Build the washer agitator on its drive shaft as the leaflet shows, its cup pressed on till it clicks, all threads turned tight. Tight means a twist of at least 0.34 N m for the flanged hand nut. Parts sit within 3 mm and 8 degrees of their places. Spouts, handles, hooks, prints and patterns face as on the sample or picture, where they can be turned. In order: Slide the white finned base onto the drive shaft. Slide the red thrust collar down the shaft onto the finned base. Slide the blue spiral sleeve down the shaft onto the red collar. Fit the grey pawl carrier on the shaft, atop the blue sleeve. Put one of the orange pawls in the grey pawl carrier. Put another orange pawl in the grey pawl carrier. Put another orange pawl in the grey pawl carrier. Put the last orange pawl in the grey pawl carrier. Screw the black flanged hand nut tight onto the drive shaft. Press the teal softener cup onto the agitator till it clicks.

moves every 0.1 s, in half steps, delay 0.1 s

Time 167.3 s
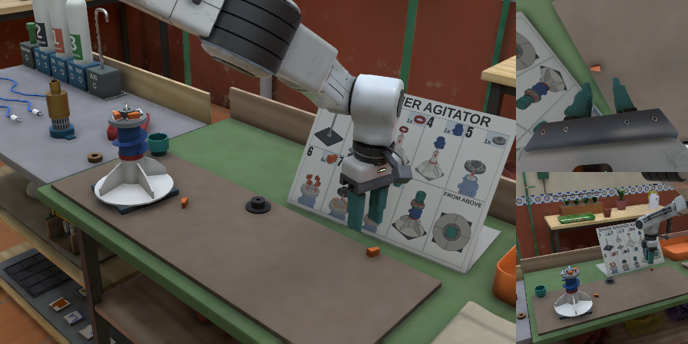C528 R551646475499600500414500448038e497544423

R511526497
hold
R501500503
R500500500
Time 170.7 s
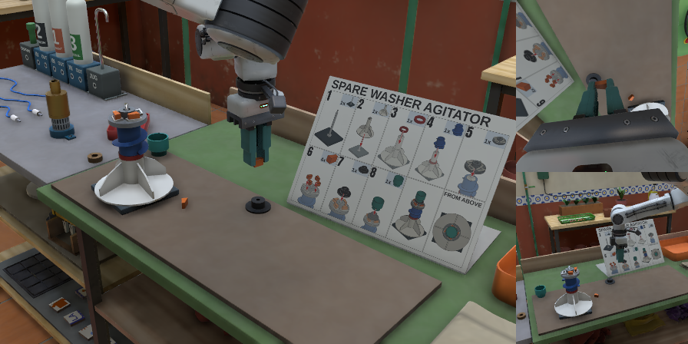C528 R494622504501600500418501443019e499538424

R394456555e505504564
R394456555500496500500
R391458556
R390458557500496500500
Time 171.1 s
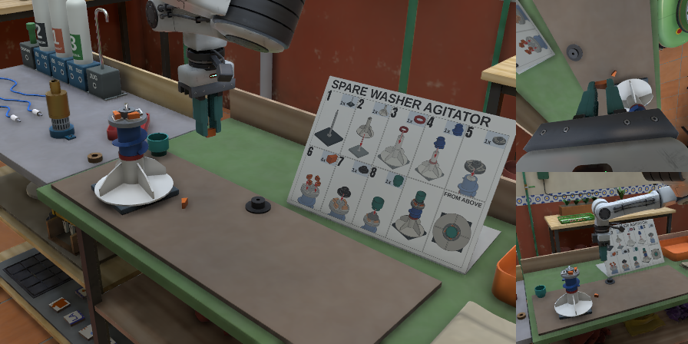C528 R471612516501600500420500441019e500539439

R391460556
R391462556500496500500e483504604
R390466557e476502609
R397478554499496502500e468506603
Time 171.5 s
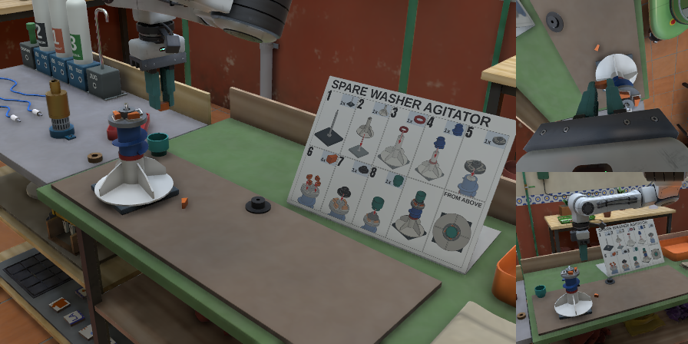C528 R448604529501600500421501439019e496541462

R409490547
R437508533502498501500
R466522518
R487520507
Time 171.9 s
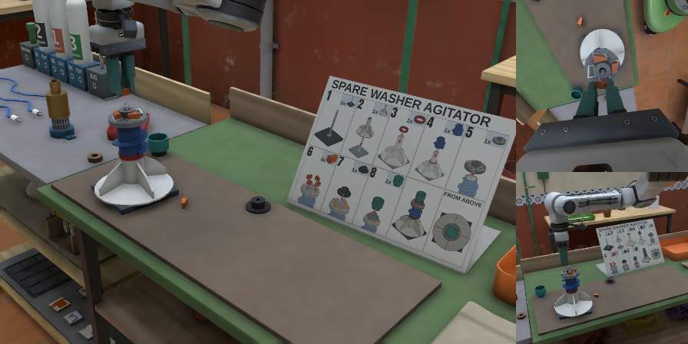C528 R431603537500600500422500437019e490544475

hold
R500502500
hold
hold
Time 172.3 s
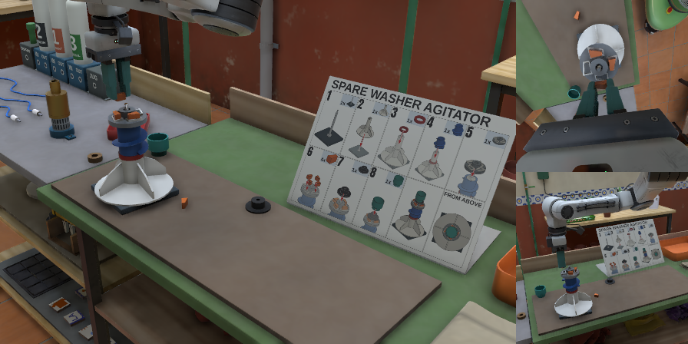C528 R430605538500600500422500437019e489545475

hold
R500510500500498500500
R500522500
R500528500500498500500
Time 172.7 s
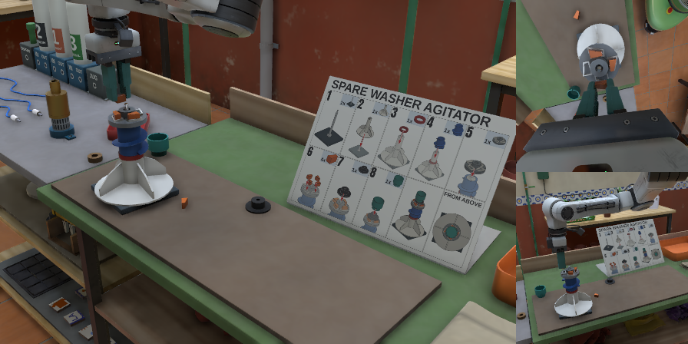C528 R430608538500600500423500437019e489546475

R498526499
R498520499
R500514500
R501508498
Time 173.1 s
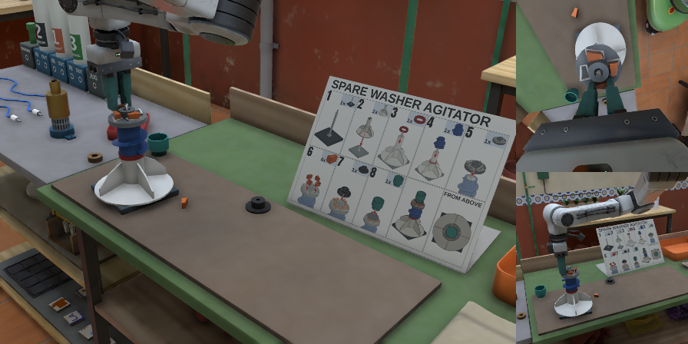C528 R430612538500600500423500436019e488548474

hold
hold
R501504498498500499510
R501504498498500499508
R500502500500500500500
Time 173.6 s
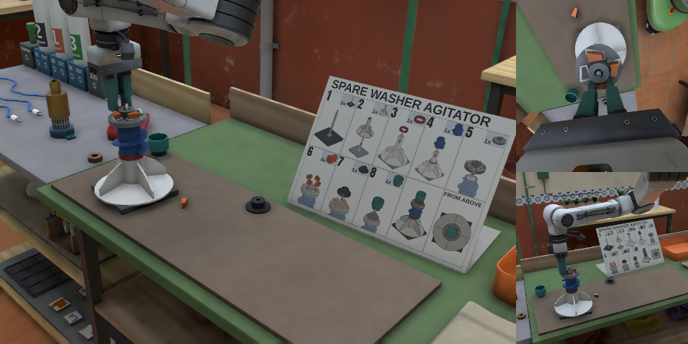C528 R430612538500600500423500436019e488548475

hold
hold
hold
hold
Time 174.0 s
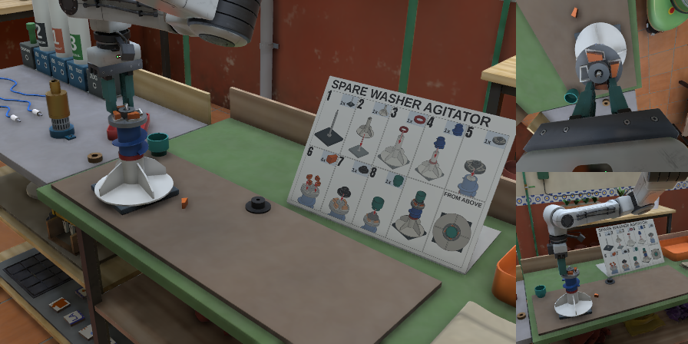C528 R430613538500600500423500436027e488548474

hold
R501486498
R501468498500498500511
R507444495500488500500e516462504
R520430488500476500500e528446494
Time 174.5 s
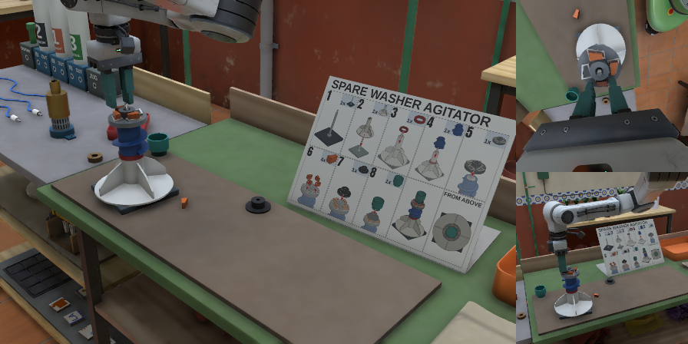C528 R431606537500600500425500433027e489544475

R546446472500468500500
R569478460500464500500
R580524452498458499500
R581564450498454499500
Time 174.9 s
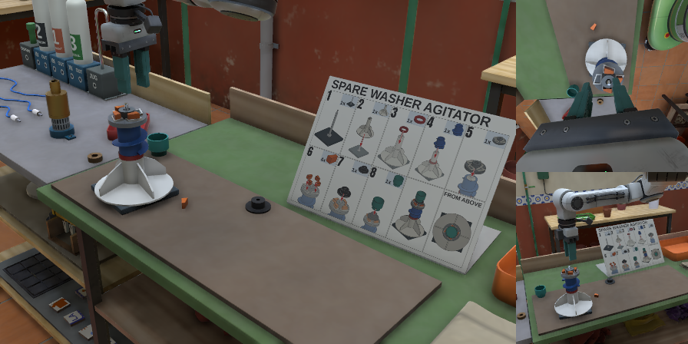C528 R444601530500600500446500416038e497537463

R576592454500452500500
R566604460500452500500e508510443
R556610466500450500500
R549612472500450500500
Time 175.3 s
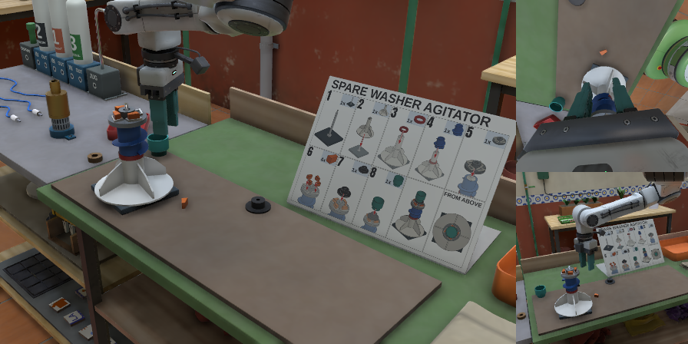C528 R458623521500600500479500402038e499539450

R535614478500454500500
R524606485500458500500
R512584490500468500500
R506556497501480498500
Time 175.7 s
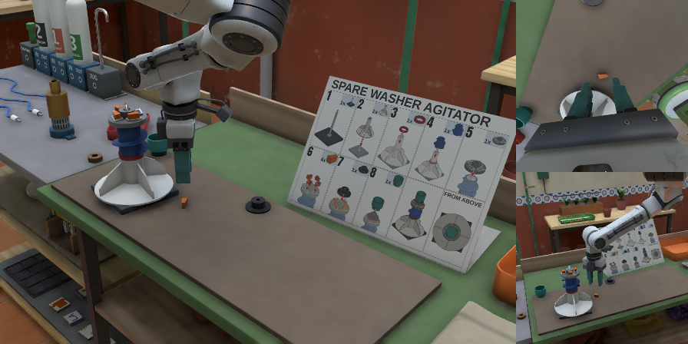C528 R464645518500600499509499400038e497545450

R500528500
R499510502
R500502500
hold
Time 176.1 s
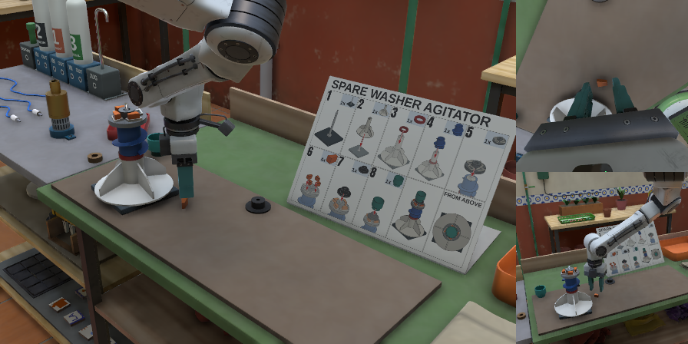C528 R464649518500600500513500401038e496547451

hold
R498508499
R498516499
R498524499500502500500
R500528500500502500462
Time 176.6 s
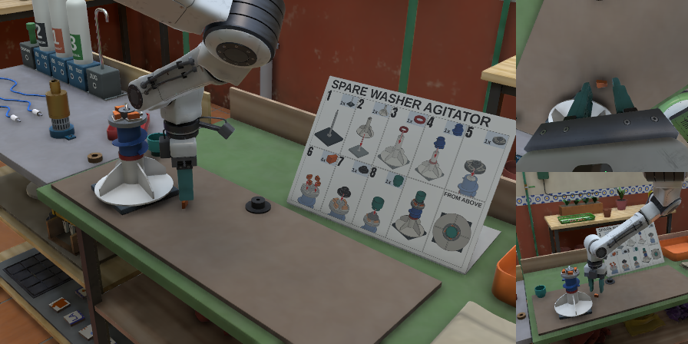C528 R464652517500600500513500401038e494549451

R500526500
R500518500
R500508500
hold
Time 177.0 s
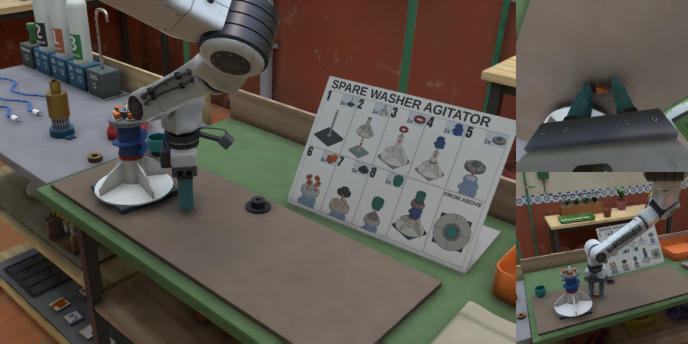C528 R464657517500600500512500401030e493552451

hold
hold
hold
hold
R500488500
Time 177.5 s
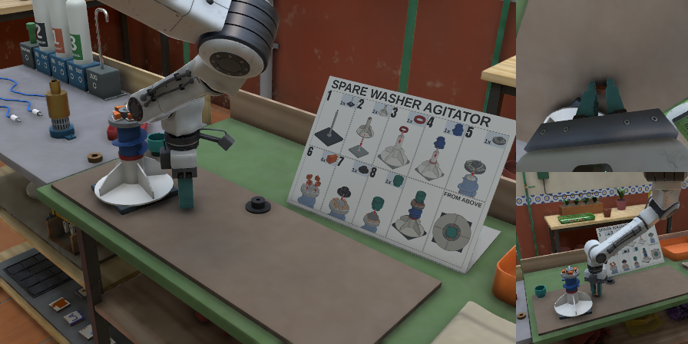C528 R464657517500600500512500401019e493552451

R500470500
R500442500500492500500e522456501
R500418500500484500500
R497396501500478500500
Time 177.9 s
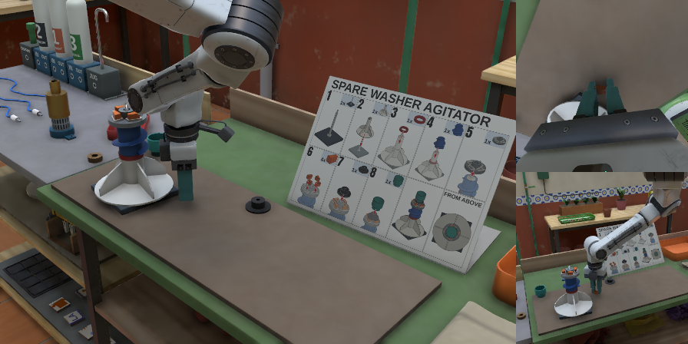C528 R464648518501600500516500401019e497544451

R495382502499476502500
R493376505499474502500
R488376510499472502500
R480382517498474499500
